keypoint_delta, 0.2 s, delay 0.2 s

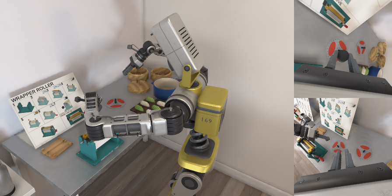R -136 635 1370, -70 70 -13, -18 0 98, 13. L -306 800 1210, -11 77 63, 42 -54 73, 32. Base. Camera 1794, 0 51 86, 100 1 0

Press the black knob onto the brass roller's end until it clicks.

R500500500 L444484427494507486532477533
